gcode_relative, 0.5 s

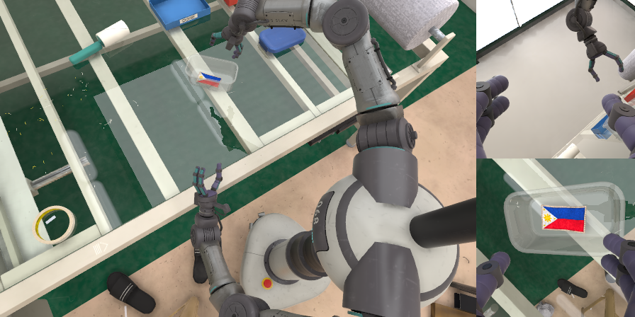R 411 -448 161, 33 -16 -93, -94 -2 -33, 59, tips 0 -36 96, 8 35 97, -8 35 97. L 358 -94 147, 14 -81 56, -49 -55 -67, 60, tips 0 36 96, 8 -35 97, -8 -35 97. Camera 292 144 813, 1 -39 -92, -97 -22 8

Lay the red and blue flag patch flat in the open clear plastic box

M2
